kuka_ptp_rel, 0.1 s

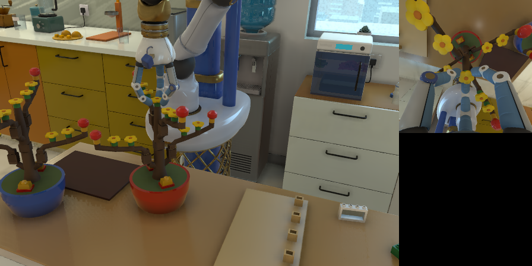R joints -71 39 -83 87 38 89 90, 480 148 290, -2 -1 -100, -20 -98 1, 22, tips 0 -18 145, 18 10 145, -17 10 145. Torso joints 503. Base. Camera 1198 559 585, -84 -35 -42, -39 92 1

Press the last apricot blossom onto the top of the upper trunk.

PTP_REL {A1 -0.17, A2 -0.51, A3 -0.36, A4 -0.70, A5 -0.47, A6 0.80, A7 0.34}
GRIP(7.3)
